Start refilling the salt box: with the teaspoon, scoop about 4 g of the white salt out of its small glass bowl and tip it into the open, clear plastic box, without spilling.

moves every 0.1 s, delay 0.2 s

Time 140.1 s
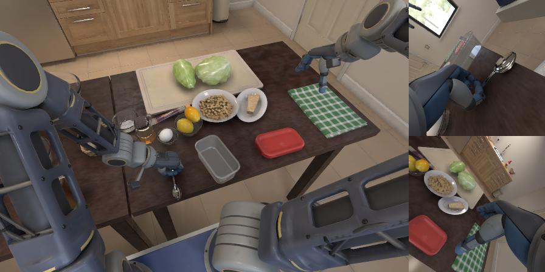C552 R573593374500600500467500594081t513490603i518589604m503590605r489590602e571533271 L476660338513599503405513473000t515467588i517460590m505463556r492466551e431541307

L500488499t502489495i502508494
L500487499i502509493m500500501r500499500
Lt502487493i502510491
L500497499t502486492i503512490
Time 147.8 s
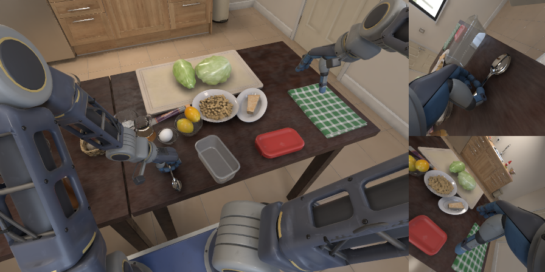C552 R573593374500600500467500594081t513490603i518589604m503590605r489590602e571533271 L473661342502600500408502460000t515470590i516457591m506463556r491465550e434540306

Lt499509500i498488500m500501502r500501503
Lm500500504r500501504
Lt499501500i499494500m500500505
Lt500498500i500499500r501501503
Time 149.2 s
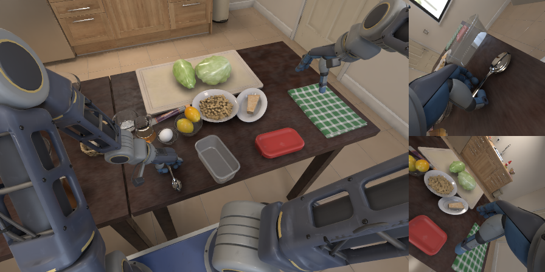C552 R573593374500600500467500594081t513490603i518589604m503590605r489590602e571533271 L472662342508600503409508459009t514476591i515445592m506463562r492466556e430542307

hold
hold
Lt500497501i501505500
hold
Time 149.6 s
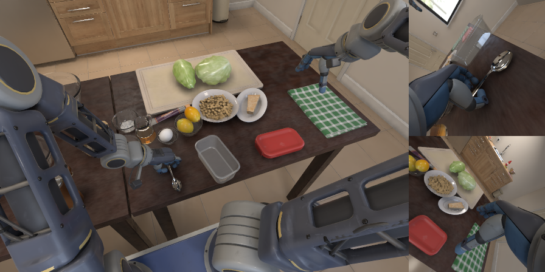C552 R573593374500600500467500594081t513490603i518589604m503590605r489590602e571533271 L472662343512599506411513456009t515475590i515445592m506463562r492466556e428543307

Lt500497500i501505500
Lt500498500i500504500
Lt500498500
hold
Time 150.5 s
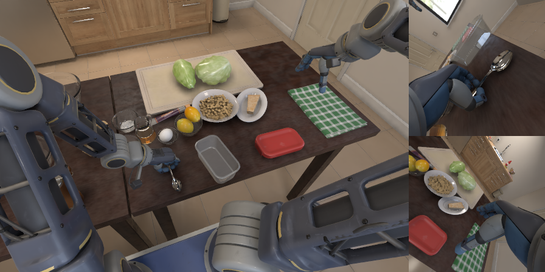C552 R573593374500600500467500594081t513490603i518589604m503590605r489590602e571533271 L472662343512599506411513457000t515471589i516454591m506463561r492466554e428543307

Lr500500498
Lm500500497r500500498
Lr500500498
L500498500i500502500m500500497r500500498
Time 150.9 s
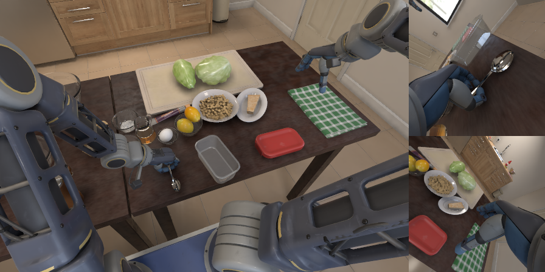C552 R573593374500600500467500594081t513490603i518589604m503590605r489590602e571533271 L472662343512599506411513457000t514469589i516456590m506463558r492466552e428543307

L500497500501500501500t501499500i500501501r500499498
L500495499t501500500i500500501m499500500r500499499
L500493499m500500502r500499501
L500492499m500500503
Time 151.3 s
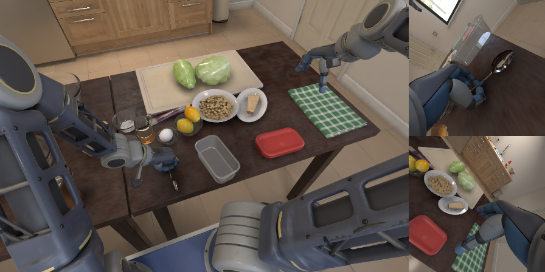C552 R573593374500600500467500594081t513490603i518589604m503590605r489590602e571533271 L472661343511599506411513457000t515469590i516456591m506463555r492466549e429542306

L500491499m500500503r500500502
L500488499r500501502
L500487499m500500502r500501502
L500487499r500500502
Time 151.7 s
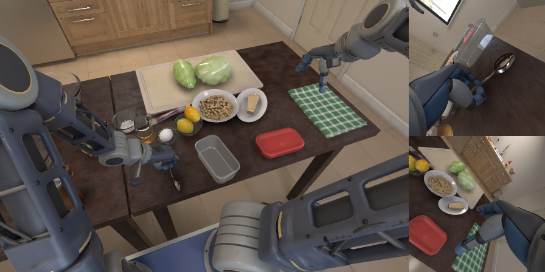C552 R573593374500600500467500594081t513490603i518589604m503590605r489590602e571533271 L472657343511599506411513457000t515469590i516456591m505463558r492466551e430539303

L500488499m500500502
L500491499
L500495499t500500501r500500501
L500497500
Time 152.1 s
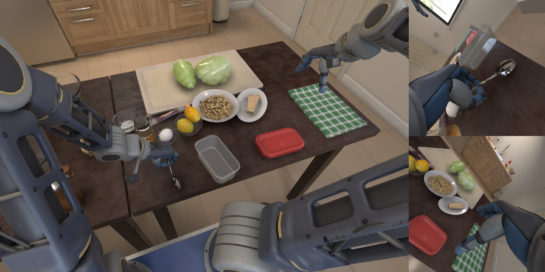C552 R573593374500600500467500594081t513490603i518589604m503590605r489590602e571533271 L472653343511599506411513457000t515469590i516456592m505464560r492466553e432536299

hold
L500499499
hold
hold
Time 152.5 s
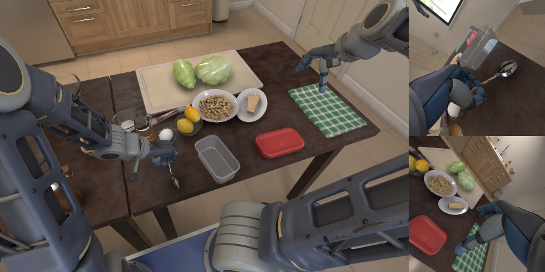C552 R573593374500600500467500594081t513490603i518589604m503590605r489590602e571533271 L472652343511599506411513457000t515470591i516456592m505464560r492466554e433535299

hold
L500499499498500503500
L500500499495501507500
L501502499493501512500
L501504500492501515500
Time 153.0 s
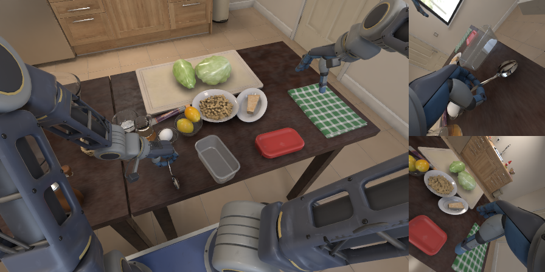C552 R573593374500600500467500594081t513490603i518589604m503590605r489590602e571533271 L472652343508600504410509457000t515470591i516456592m505464561r492466554e435535299

L500505500492501516500
L500506500493501516500
L501507500493501517500
L501508500493501516500
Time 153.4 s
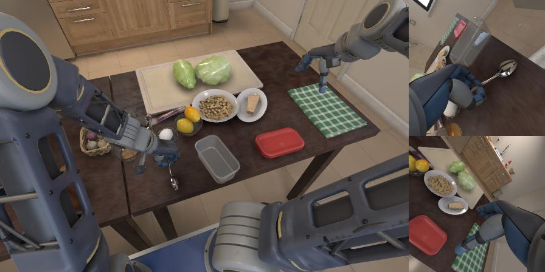C552 R573593374500600500467500594081t513490603i518589604m503590605r489590602e571533271 L471654343487599493410485459000t515470591i516456592m505464560r492466554e447533301

L501508500494501514500
L500508500494501512500
L500507500496501509500
L500506499498501506500
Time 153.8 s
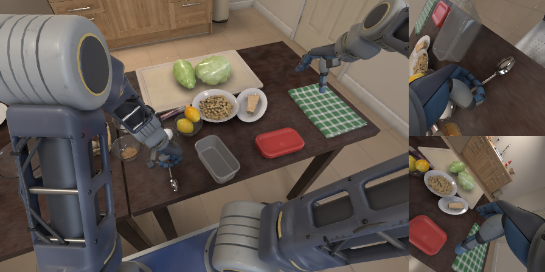C552 R573593374500600500467500594081t513490603i518589604m503590605r489590602e571533271 L471658343465592484415462463000t515470591i516456592m505463561r492466554e464535304

L500504498499501504500
L500502499
L500501499
Lt500501500i500498500
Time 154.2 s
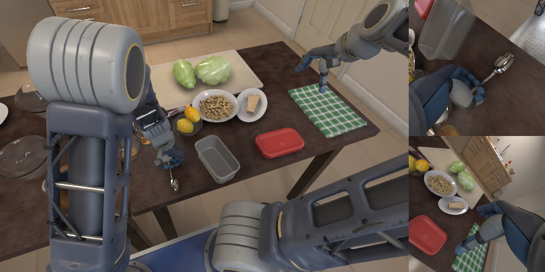C552 R573593374500600500467500594081t513490603i518589604m503590605r489590602e571533271 L471660343457588482419453466000t515470591i516456591m505463561r492466554e469537305

Lt500504500i499496501
Lt500506500i499493501
hold
Lt500501500
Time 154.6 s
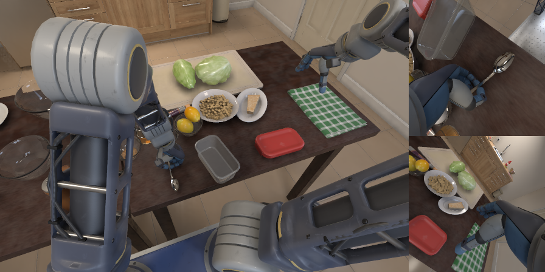C552 R573593374500600500467500594081t513490603i518589604m503590605r489590602e571533271 L470660343457588482419453465000t515472591i516456590m505463561r492466554e469537305

Lt500499500i499493502
L500500499500500499500t500500499i499489502
L500499499502500495500t500501500i499487503m500500501r500500501
L500498499504500490500i498486503
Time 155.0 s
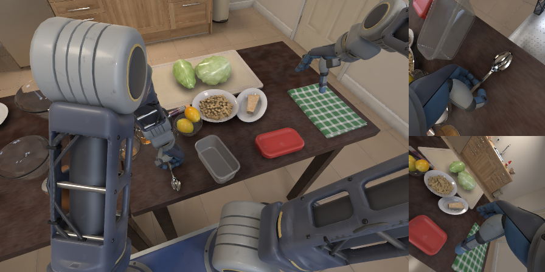C552 R573593374500600500467500594081t513490603i518589604m503590605r489590602e571533271 L470660343457589482418454465003t515474591i516454590m505463561r492466554e469536305

L500498498506500486500i498489502m500500501e451498500
L500497498507500484500t499501500i498492501m500500501
L499497499508499483500i499499500
L499498499508499483500i500505500
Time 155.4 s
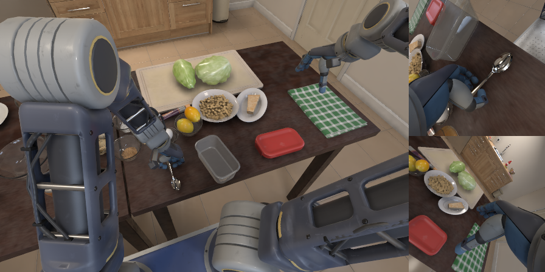C552 R573593374500600500467500594081t513490603i518589604m503590605r489590602e571533271 L471660343472595488412470463011t515475591i514440592m505463562r492466555e450536305

L499499499507500484500i501506499
L499499499506500487500i501505499
L499499499504500492500
hold
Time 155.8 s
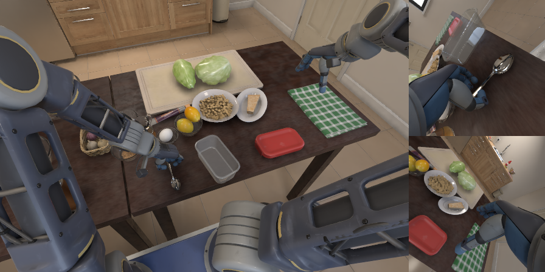C552 R573592374500600500467500594081t513490603i518589604m503590605r489590602e571533271 L472659343495600498408495461010t514476590i514443592m505463562r492466555e426541304

hold
hold
L501501501500501500500
L502503503
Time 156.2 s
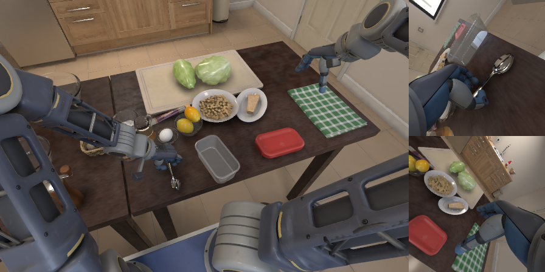C552 R573592374500600500467500594081t513490603i518589604m503590605r489590602e571533271 L472659343500600500408500460009t514476590i515445591m505463562r492466555e423542303

L503504502500501500500
L502504500
L502502500
L502500500
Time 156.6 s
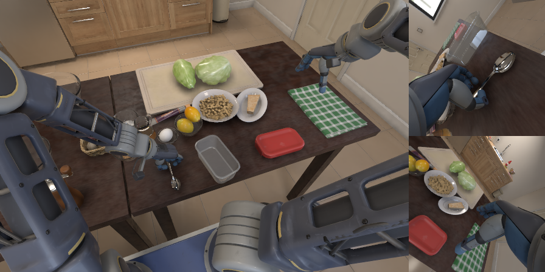C552 R573592374500600500467500594081t513490603i518589604m503590605r489590602e571533271 L472661344500600500408500462009t514476590i515445591m505463562r492466555e423544305

L502500500
hold
L501499500
hold
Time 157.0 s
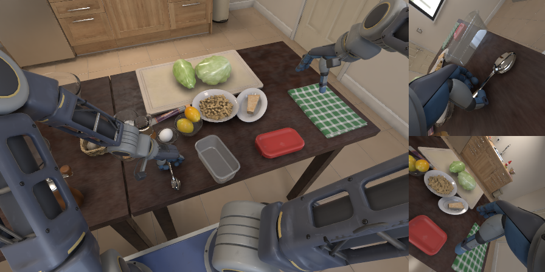C552 R573592374500600500467500594081t513490603i518589604m503590605r489590602e571533271 L473662345500600500408500462009t514476590i515445591m505463562r492466555e423545306

hold
hold
L499499498502501496500e485507499
L498499498503503491500
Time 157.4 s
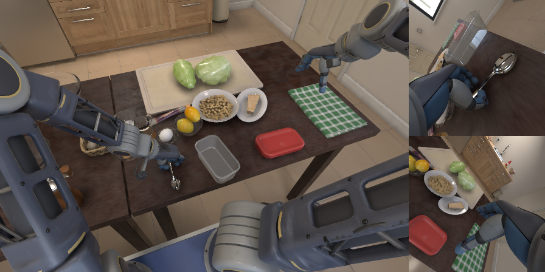C552 R573592374500600500467500594081t513490603i518589604m503590605r489590602e571533271 L473662345500600500408500462009t514476590i515445591m505463562r492466555e423544306

L497499498504502489500e467518495
L498499498504501490500
L499499498503500493500
L500499499
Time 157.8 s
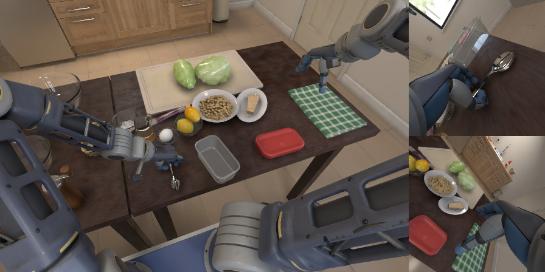C552 R573593374500600500467500594081t513490603i518589604m503590605r489590602e571534271 L473661344514599505408515464009t514476590i515445591m505463562r492466555e411551304

hold
Lt500498500i500505500
hold
Lt500497500
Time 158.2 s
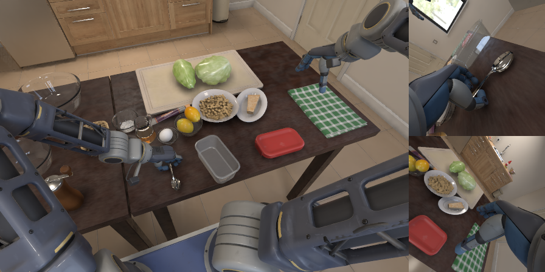C552 R573592374500600500467500594081t513490603i518589604m503590605r489590602e571533271 L473661344516598506408517465008t514476590i515446591m505463562r492466555e409552304

Lt500497500i500504500
hold
Lt500498500i500502500
Lt500497500
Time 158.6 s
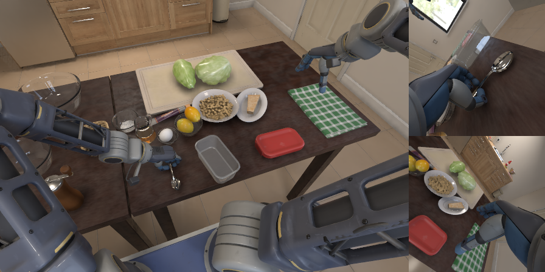C552 R573592374500600500467500594081t513490603i518589604m503590605r489590602e571533271 L473661345516598506408517465002t514472590i515451592m505463562r492466555e409552304

Lt500500499i500501499
Lt501499499i501503499m500500498r500500499
Li500501500m499500500r500501500
L500499499500500501500t500498500i500502500m500500499r500500499
L501499499498500506500m500500498r500500498
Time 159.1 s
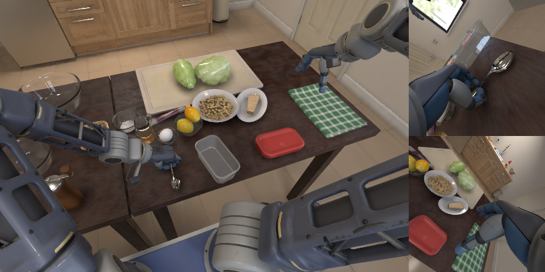C552 R573592374500600500467500594081t513490603i518589604m503590605r489590602e571533271 L473661345516598506408517465000t515471590i516453591m505463561r492466555e409552304

L501500499496500511500i500502499
L502500500494500514500t500498499m500500497r500500498
L502500500493500516500
L502499500494500517500r500499498
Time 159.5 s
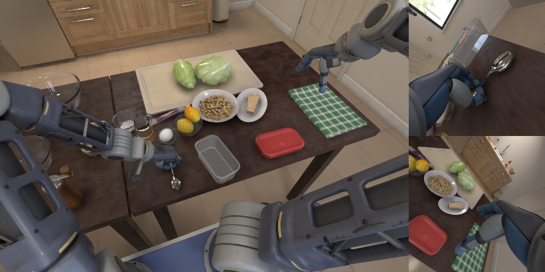C552 R573592374500600500467500594081t513490603i518589604m503590605r489590602e571533271 L473662344506600502407506464000t514470590i516453591m505463559r492466553e421545306

L501499500495500515500t500499500r500500499
L500499500497500509500i500501500r500500501
Lt500501500i500499500m500500501
Lt500504500i500496500r500500501
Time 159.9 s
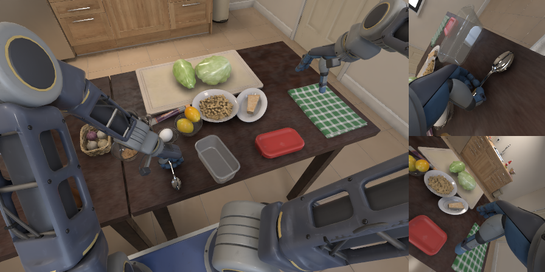C552 R573592374500600500467500594081t513490603i518589604m503590605r489590602e571533271 L473661344484598493408482465000t514470590i516454591m505464558r492466551e442538307

Lt500504500
Li499496500
Lt500501500i499497500
Li499497500
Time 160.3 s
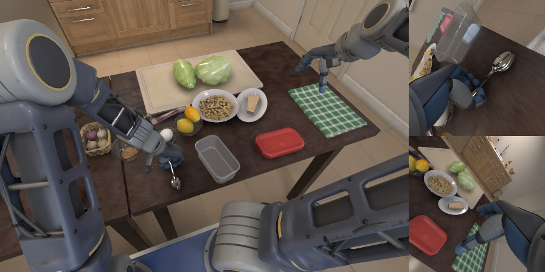C552 R573593374500600500467500594081t513490603i518589604m503590605r489590602e571533271 L473661345482598493408481465003t514473590i516451591m505464559r492466552e443538307

L500499499500500499500i499497501
L500500498503500493500
L500500498505500487500
L499499498506500484500e439521496
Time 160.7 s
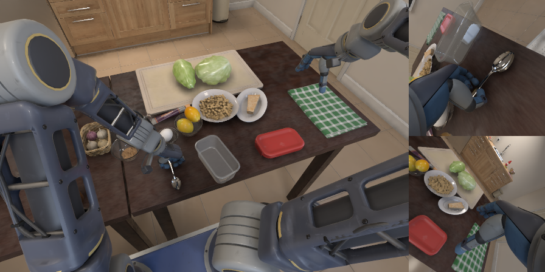C552 R573593374500600500467500594081t513490603i518589604m503590605r489590602e571533271 L473661345484599493408483465005t514473590i515448591m505464559r492466552e438539307

L499499499506500485500
L499498500504499491500m500500502r500500501
Li500501500r500500502
Lm500500503
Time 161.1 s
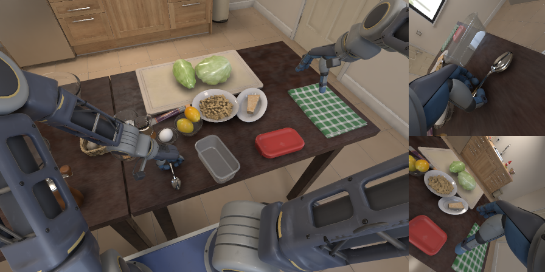C552 R573592374500600500467500594081t513490603i518589604m503590605r489590602e571533271 L473661344505600501407505464006t514473590i515447592m505464559r492466552e418547305

R500499499 Lt500500501r500500502
L500500499501501499500
L500500499503502494500
L500500500504503491500
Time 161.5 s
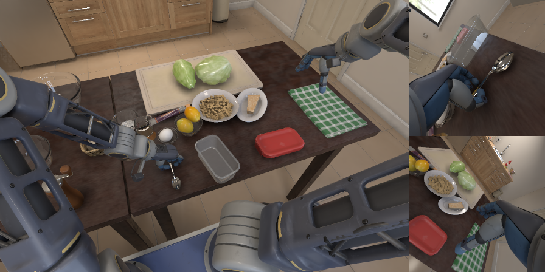C552 R573592374500600500467500594081t513490603i518589604m503590605r489590602e571533271 L473661345506600502407507464006t514474590i515447592m505464562r492466555e417547305

L499499500503502493500
R500499499 Lt500501500
hold
Lt500496500i500505500
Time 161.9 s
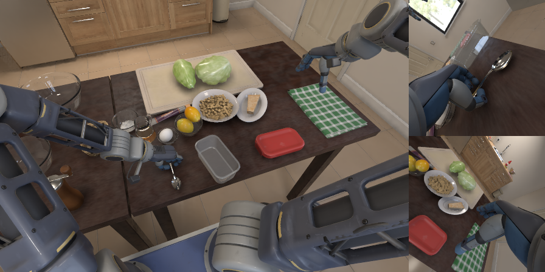C552 R573592374500600500467500594081t513490603i518589604m503590605r489590602e571533271 L474661345516599506407517467005t514473591i515447592m505464562r492466555e411552305

L500500499
hold
Lt500499499i500502499
Lt501498498i501503498m500500498r500500498
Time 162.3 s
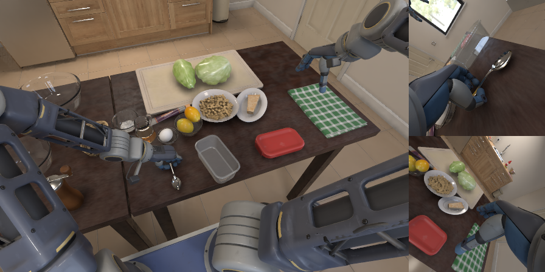C552 R573592374500600500467500594081t513490603i518589604m503590605r489590602e571533271 L473661345516599506407517467000t514470590i515451592m505464562r492466555e410552305

Lm500500497
Lt500498499r500500498
Lm500500497r500500498
Lr500500498
